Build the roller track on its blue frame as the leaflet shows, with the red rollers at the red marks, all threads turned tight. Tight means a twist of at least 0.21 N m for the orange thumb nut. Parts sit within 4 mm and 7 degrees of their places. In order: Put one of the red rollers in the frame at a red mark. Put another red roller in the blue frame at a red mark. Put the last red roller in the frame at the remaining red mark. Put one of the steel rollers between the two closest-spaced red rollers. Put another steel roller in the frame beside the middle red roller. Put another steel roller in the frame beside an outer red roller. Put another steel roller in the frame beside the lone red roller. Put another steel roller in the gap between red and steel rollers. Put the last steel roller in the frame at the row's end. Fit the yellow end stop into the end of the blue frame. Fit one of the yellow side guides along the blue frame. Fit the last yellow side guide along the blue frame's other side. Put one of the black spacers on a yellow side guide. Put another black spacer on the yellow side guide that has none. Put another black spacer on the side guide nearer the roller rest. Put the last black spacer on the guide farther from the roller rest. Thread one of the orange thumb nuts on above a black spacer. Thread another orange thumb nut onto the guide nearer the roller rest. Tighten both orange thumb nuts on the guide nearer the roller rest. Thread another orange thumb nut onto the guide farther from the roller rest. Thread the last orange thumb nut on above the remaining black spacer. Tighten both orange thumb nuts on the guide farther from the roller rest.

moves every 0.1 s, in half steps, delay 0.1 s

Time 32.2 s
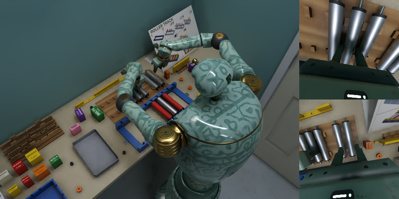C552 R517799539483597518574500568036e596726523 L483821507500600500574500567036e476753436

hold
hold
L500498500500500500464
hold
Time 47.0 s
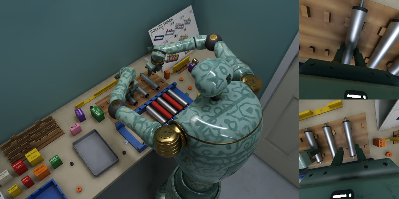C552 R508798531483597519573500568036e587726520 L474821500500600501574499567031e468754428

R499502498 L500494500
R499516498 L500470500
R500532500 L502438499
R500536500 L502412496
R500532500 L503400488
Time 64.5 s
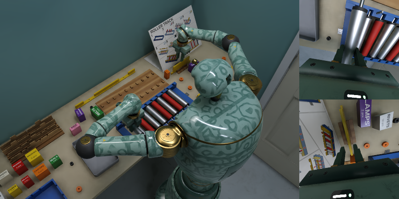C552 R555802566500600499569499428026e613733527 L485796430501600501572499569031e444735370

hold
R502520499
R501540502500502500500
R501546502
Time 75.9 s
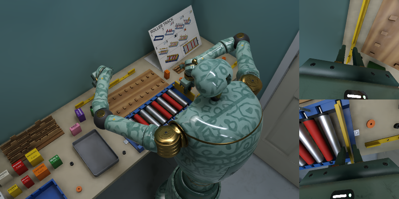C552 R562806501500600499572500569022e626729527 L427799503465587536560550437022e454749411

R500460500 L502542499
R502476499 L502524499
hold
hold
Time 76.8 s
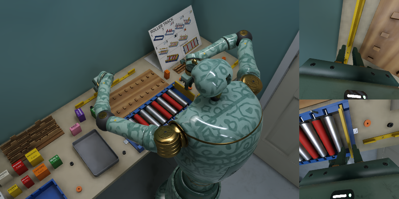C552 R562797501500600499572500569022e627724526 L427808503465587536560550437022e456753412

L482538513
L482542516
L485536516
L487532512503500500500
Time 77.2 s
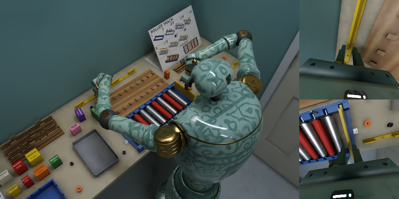C552 R562797501500600499572500569022e627724526 L424815506465587536560550437022e459756416

L488528511
L492516506
hold
L502498499500500500500
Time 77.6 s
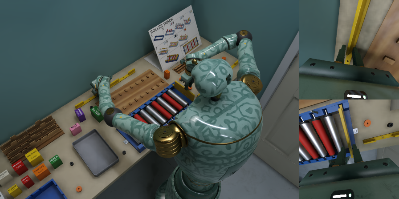C552 R562797501500600499572500569022e627724526 L421821508466586537560550438022e463758421

hold
L500498500500500500478
hold
hold
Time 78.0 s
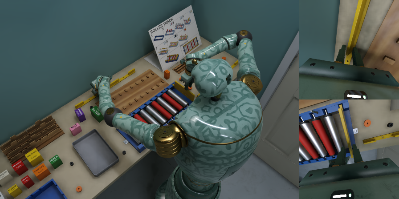C552 R562797501500600499572500569022e627724526 L421821508466586537560550437014e463758421

hold
L500500497
L509480488
L519452478
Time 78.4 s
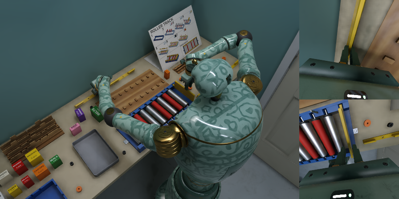C552 R562797501500600499572500569022e627724526 L422820508466586537560550438007e463758421

L529426471
L535414464e459460448
L539412461
L543416461499500498500
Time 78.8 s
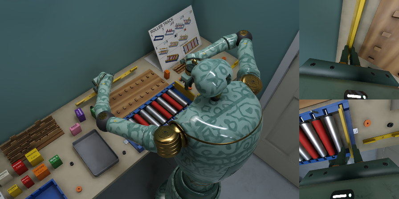C552 R562797501500600499572500569022e627724526 L427807502465586537559551438007e455753410

L557430460494500492500
L575448459488500487500
L592472459482500483500
L599490459479500478500
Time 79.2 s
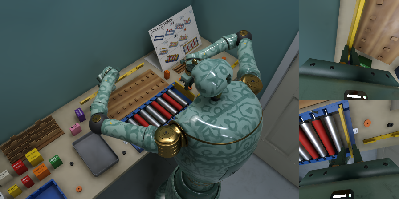C552 R562797501500600499572500569022e627724526 L439792494469589533561545435007e450745403

L602496459478500477500
L602500459478500477500
L603500461479500478500
L601500462479500478500
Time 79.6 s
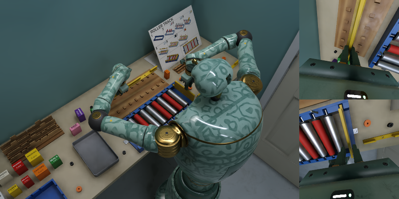C552 R562797501500600499572500569022e627724526 L464792484485598516567522429007e451741406

L594506462479500478500
L585518467480500480500
L556528478488500487500
L526536491
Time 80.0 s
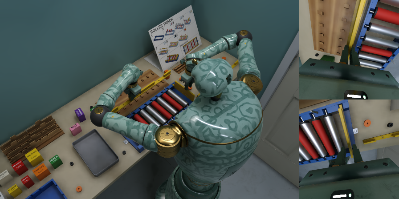C552 R562797501500600499572500569022e627724526 L481794477498600503569503427007e452740410

L508524497
hold
L502498499
hold
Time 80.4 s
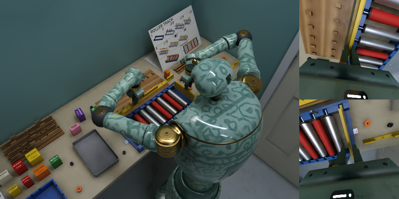C552 R562797501500600499572500569022e627724526 L484799476500600500569500427007e453743411

hold
hold
hold
L510498487
L519500478498500501500
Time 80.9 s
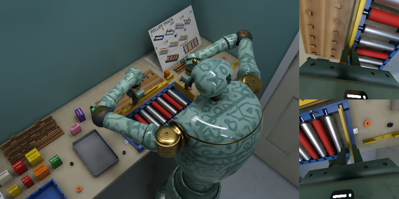C552 R562797501500600499572500569022e627724526 L485799476500600500569500427007e453743411

L519504478
L515508486
L507506492
hold
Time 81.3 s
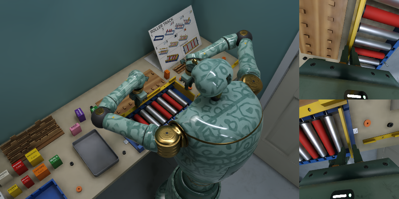C552 R562797501500600499572500569022e627724526 L488801472499600500569500427007e452743409

hold
hold
L503500500501500502500
L501504502
L500506500
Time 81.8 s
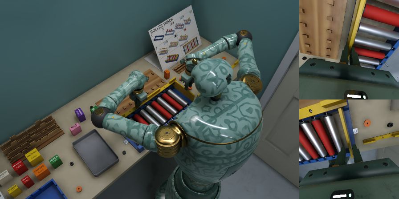C552 R562797501500600499572500569022e627724526 L488801472499600499569501427007e452743410

L500506500
L500504500502498499500
L500502500
L500500500
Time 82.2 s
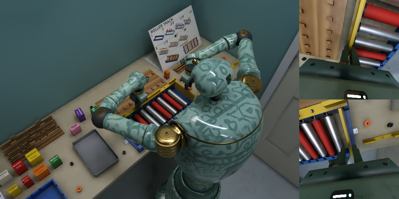C552 R562797501500600499572500569022e627724526 L488803472499600500569501428007e452744409

L502502499500500500500
L502502499500502500500
L502502499501504502500
L502502499
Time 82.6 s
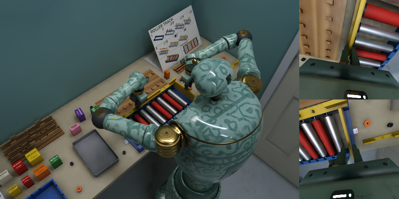C552 R562797501500600499572500569022e627724526 L488803472499600500569501427007e453744410

L500504497500500500500
L500506497
L500508500
L500508500
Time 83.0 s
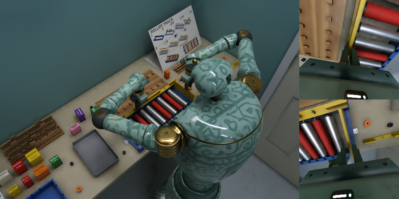C552 R562797501500600499572500569022e627724526 L488805472498600500568501427007e453746410

L502508499
L502508499
L500508500
L500508500
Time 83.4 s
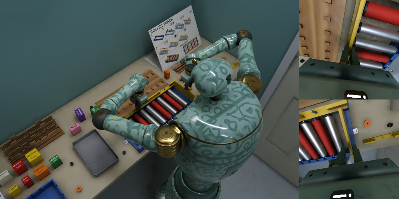C552 R562797501500600499572500569022e627724526 L488807472498600500568501427007e453747410

L502508499
L502508499
L500510500
L500508500
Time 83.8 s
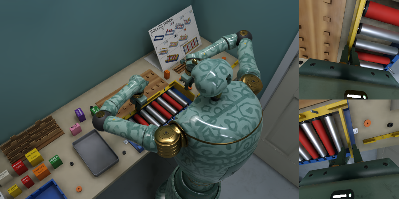C552 R562797501500600499572500569022e627724526 L488809472499600501568501427007e453748409

L500498500500500500500
L500498500498500501500
hold
hold
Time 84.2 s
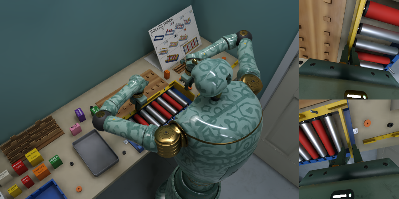C552 R562797501500600499572500569022e627724526 L488809472499600500568501427007e453748409

hold
hold
L502482499
L502466499
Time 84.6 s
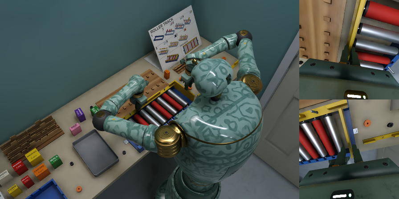C552 R562797501500600499572500569022e627724526 L488807472499600500568501427007e453747409

L502460499
L500460500
L498460504500500500500
L495464506
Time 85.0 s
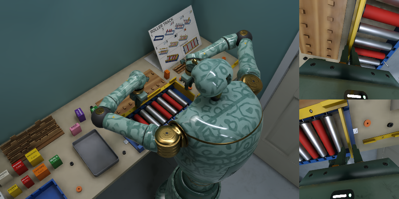C552 R562797501500600499572500569022e627724526 L488800472498600500568501427007e452743410

L486478515
L478492521
L485498516
L495498506
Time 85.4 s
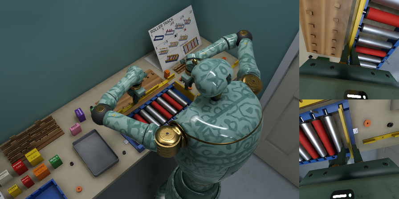C552 R562797501500600499572500569022e627724526 L485796476498600499568501427007e453740411

L500498500
hold
hold
hold
hold
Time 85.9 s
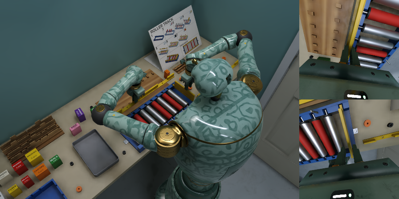C552 R562797501500600499572500569022e627724526 L484796476498600500568501427007e453740411

L514502485498498501500
L523510473497498502500
L519516478
L512520489
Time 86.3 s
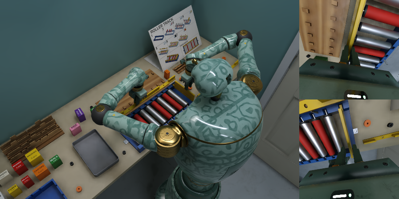C552 R562797501500600499572500569022e627724526 L487798473496600498569501428007e453740411

L505512496
L500504497498500501500
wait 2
L499502498
L499506498
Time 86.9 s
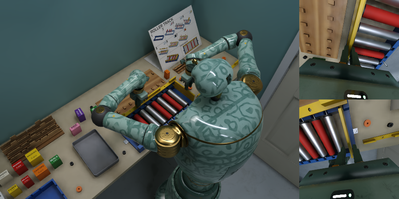C552 R562797501500600499572500569022e627724526 L488800472498600499569501428007e453741410

L499510498495500504500
L499508498
L499506498498498504500
L500504500
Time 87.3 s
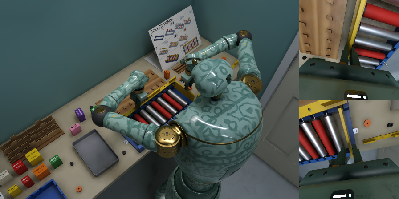C552 R562797501500600499572500569022e627724526 L488802472497600498569500428007e453742411

L500504500
L500504500497500502500
L500504497497504502500
L500504497
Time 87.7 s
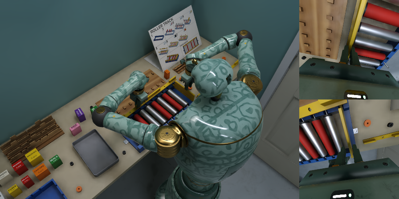C552 R562797501500600499572500569022e627724526 L488803472497600498569500428007e453743411

L502504499
L503502500
L500504500
L500506500502498499500
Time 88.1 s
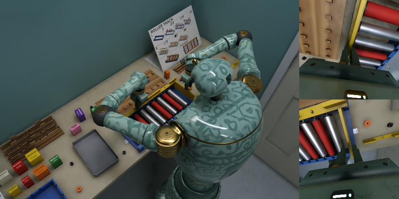C552 R562797501500600499572500569022e627724526 L488804472496600496569500427007e453743412

L500508500
L502508499
L502508499
L500508500
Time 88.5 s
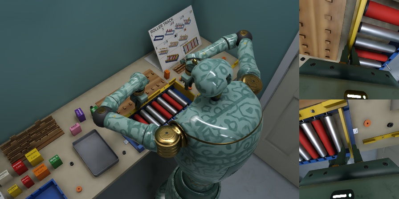C552 R562797501500600499572500569022e627724526 L488806472496600497569500428007e453744411

L500508500
L502508499
L502508499
L500508500
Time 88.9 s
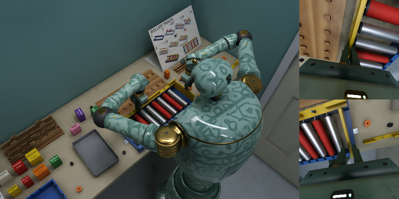C552 R562797501500600499572500569022e627724526 L488808472496600496569501428007e454746412

L500508500
hold
L502508499
hold
L500498500502500499500
hold
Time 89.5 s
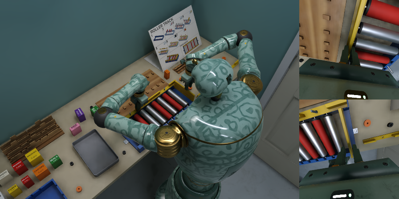C552 R562797501500600499572500569022e627724526 L488809472495600496569501428007e454746412

hold
hold
hold
hold
L502500499502500499513
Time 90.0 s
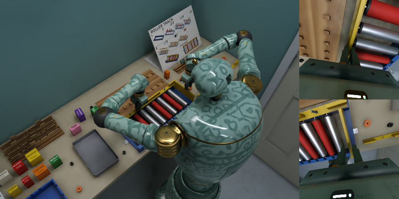C552 R562797501500600499572500569022e627724526 L488809472495600496569501428007e454746412

hold
hold
hold
R504500502500504500497 L499490498
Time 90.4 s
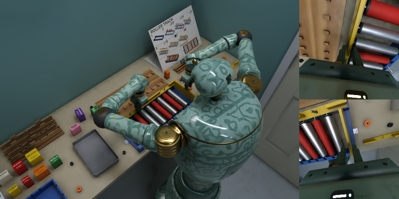C552 R562797501500600499572500569022e627724526 L488809472496600497569501428020e454746411

R514500509500514500500 L495464496
R526500515500524500500 L487444492500496500500
R533498521500530500500 L471446484500486500500
R535498524500534500500 L454460475500474500500
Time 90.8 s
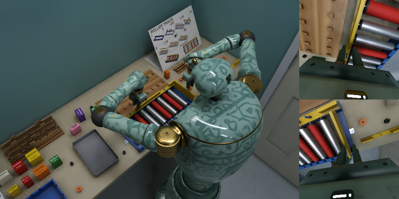C552 R566797504500600499581500559019e631725526 L486800471496600497571501430020e453742410

R535500524500534500500 L439478468500468500500
R537500523500534500500 L432492466502464499512
R537498523500536500500 L429498465502464499500
R536498525502536499500 L428500464500464500500
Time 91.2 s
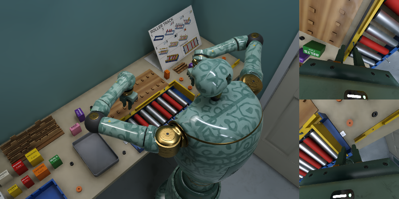C552 R575797510500600499595501532019e644727523 L470796463498600497588501452032e447737396

R536500525502534499500 L427500462500464500500
R538500524500534500500 L427500462503464500500
R538498524500536500500 L428500464503464500500
R536498525500536500500 L428500464500464500500
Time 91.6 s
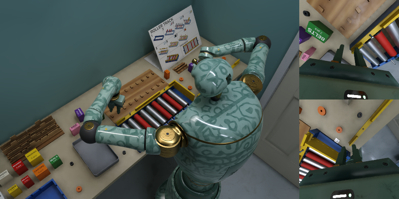C552 R582797515500600499600500509019e652728520 L456797456499600498597501475032e445736387

R536500525500534500500 L427500465500464500500
R536500525502534499500 L427500465501464502500
R535498524502536499500 L427500462503464500500
R535498524500536500500 L428500464503464500500
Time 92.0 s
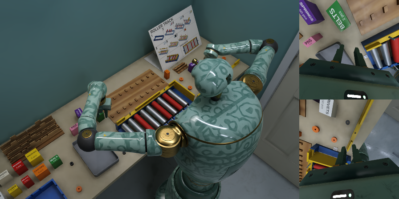C552 R590797521500600500598500482019e660730515 L439797448499600498600501503032e444736378

R538500524500534500500 L428500464500464500500
R538500524500534500500 L428500464500464500500
R535500524500534500500 L428498464501464502500
R532502523500534500500 L427498465501464502500
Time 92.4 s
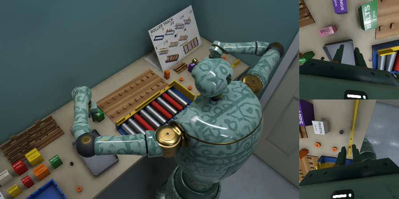C552 R599797527499600500588500453019e668732509 L421797439500600500594500534032e444736371

R531506522500534500500 L427500465503464500500
R528514521500534497500 L429500465503466500500
R526526518502528499500 L440500470501472502500
R524538515500520500500 L456500478500478500500
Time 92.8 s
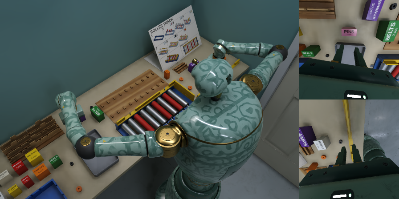C552 R605801531500600500574500433019e672733507 L406797432501600501583499556032e444737370

R517546510 L480498490500488500500
R508542504
R501524502 L500500500
R500506500
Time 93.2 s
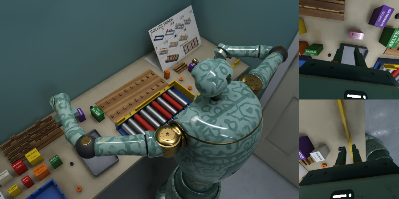C552 R607809533500600499572499430019e672735507 L403797430501600501580498561032e444737371

hold
hold
hold
hold
R502520499
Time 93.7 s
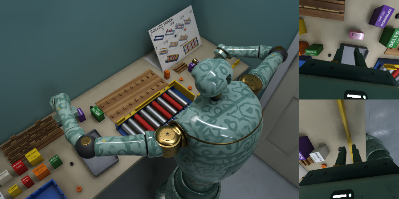C552 R607809533500600500572500430019e672735507 L403797430501600501580499560032e444737371

R503544498
R502550499
R502544499
R502540499
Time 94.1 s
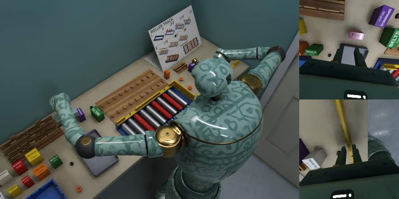C552 R608818533500600499572499430019e670736508 L403797430501600501580499560032e444737371

R500532500501502502500
R500518500e492500506
R502506499e495494504
hold
